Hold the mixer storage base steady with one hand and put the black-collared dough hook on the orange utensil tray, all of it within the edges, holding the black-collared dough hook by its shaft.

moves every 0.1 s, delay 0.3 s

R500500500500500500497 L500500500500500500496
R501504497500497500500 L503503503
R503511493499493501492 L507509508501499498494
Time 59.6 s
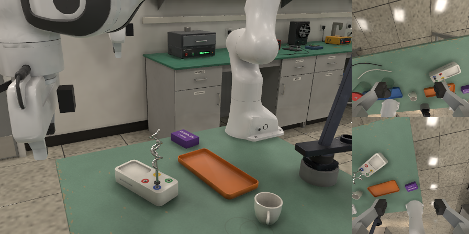C521 R455538486500600500475500597080e565455524 L448555363500600500475500597080e563470353

R505517489499489501500 L511515513502498495500
R506519487499485501496 L514518515503496492495
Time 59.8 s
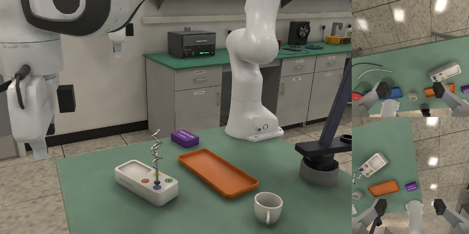C521 R455539486500600500475500597077e565455524 L448555363500600500475500597076e563470353

R506519486498482502500 L514517514504495490500
R505518487498482502496 L513515513505495488496
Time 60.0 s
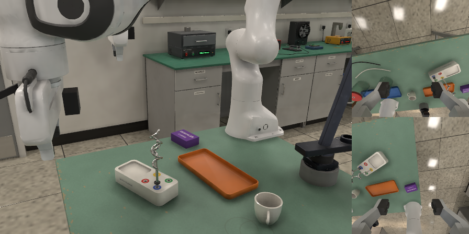C521 R456542484499600499468501595072e565455524 L450558365502600501474499597071e563470353

R504517488498482502500 L512513511505494487500
R503517489498482502496 L511512510505494487496
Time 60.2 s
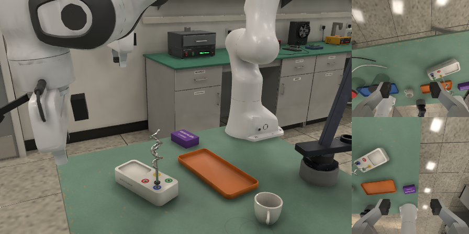C521 R457546481499600498456501590068e564455523 L453562369509600504471499596066e562471354

R503515489498482501500 L510511510506494488500
R504514490498482501496 L509510509506494488496
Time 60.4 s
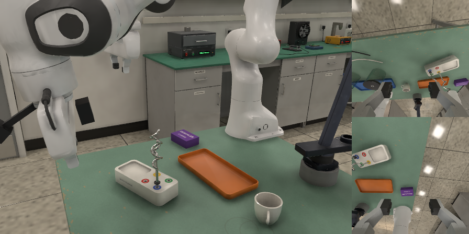C521 R458550478498600497443502582064e563455523 L456565371518598508466498594062e560473354

R503514490498482501500 L509510508506495487500
R503514490498482501497 L508509508506495488497
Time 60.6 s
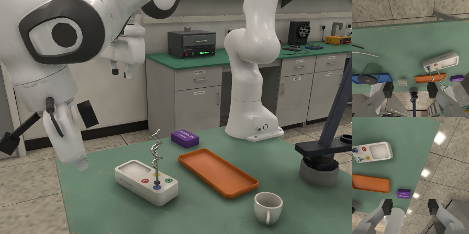C521 R459554476497600495432502573060e561456522 L458567374526596513462498592058e557475354

R503514491498482501500 L508509508506494488500
R503513491498482501496 L508508508506494488497
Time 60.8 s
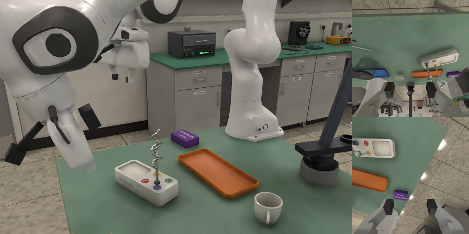C521 R460557473497600493422502562056e560456522 L461570376534592519457498590054e555477353

R503514491498482501500 L508509508506494488500
R502513491498482501497 L508509508507494489497
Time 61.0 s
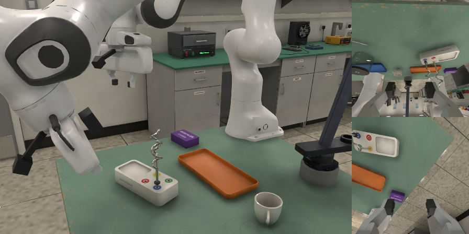C521 R461560471498600491414503550053e558456521 L462572378542588524453497588051e552480352

R503513491498482501500 L508509508507494489500
R503512491498482501497 L507508507507493489500
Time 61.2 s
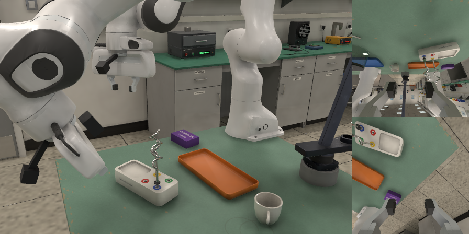C521 R461563469499599490407503537049e556456520 L464574379548582530449498586048e549483352

R503513491498482500500 L507508508508493489500
R503514491498482500497 L507508508508493489495
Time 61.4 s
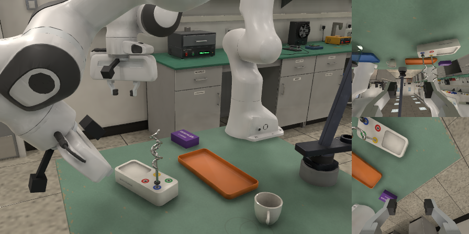C521 R462566467500599488403503523046e554456519 L466576381553576537445498583045e547486351

R503514491498482500500 L508509509508493490500
R503513491497483500497 L508509509509494490500
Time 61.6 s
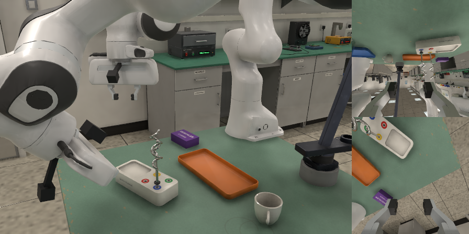C521 R463569465501599487400502509043e552457518 L468577383557569544440498580045e545488349

R503514491497482500500 L508509508509493490500
R504515491498482500497 L508510509508492490497
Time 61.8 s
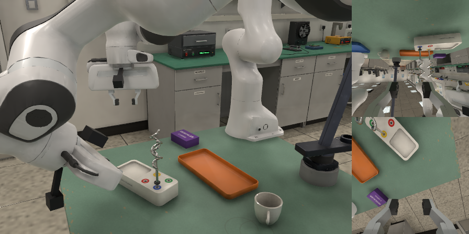C521 R463572463503599486400502494040e550457517 L469579385560562551436499577040e543491348

R505516491498482499500 L508509510509493491500
R504516490498482499500 L508511510509493492500
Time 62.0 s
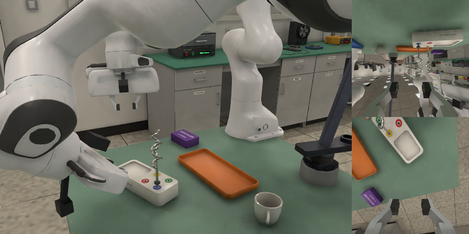C521 R464575461505599484402502480037e548458515 L471581387562553558432499573040e542493346

R505517489498483499500 L508511510509492492500
R506519489497483499496 L509512511509492492500
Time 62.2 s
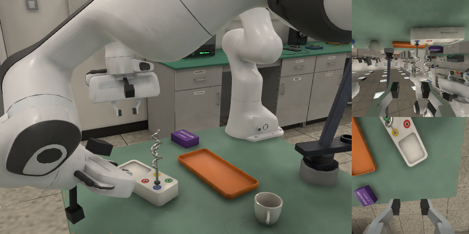C521 R465579459508598484406502466034e545459513 L473583390562545565428500569037e540495345

R507521489497482499500 L509512511508492493500
R507522488497483499500 L509511512508492494497
